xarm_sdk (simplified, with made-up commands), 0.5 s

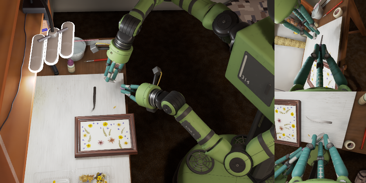R 452 -389 110, 38 0 -92, 13 -99 6, 23. L 435 -310 105, 26 -87 -41, -89 -5 -45, 9. Camera 984 539 1346, -36 -51 -78, -83 55 2
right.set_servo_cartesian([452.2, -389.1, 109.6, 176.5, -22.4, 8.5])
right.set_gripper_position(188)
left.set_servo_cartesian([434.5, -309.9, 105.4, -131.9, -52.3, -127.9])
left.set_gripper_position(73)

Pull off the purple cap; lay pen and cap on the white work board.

right.set_servo_cartesian([440.6, -409.4, 91.8, 167.2, -15.8, 21.4])
right.set_gripper_position(1)
left.set_servo_cartesian([447.3, -353.7, 40.9, -141.3, -47.5, -120.4])
left.set_gripper_position(0)
